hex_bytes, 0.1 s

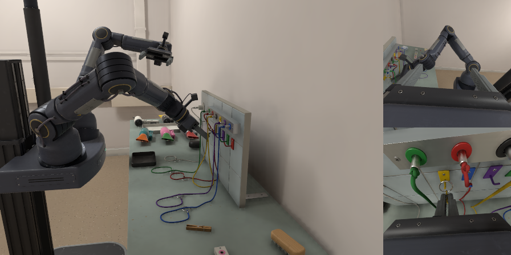R 58 317 1031, 72 67 16, 21 1 -98, 4. L -163 27 1206, -11 20 -97, -97 -21 7, 110. Camera 488, 0 27 96, 100 -1 0

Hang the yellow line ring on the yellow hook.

7F47FD815800800800FFF800800800800800800000
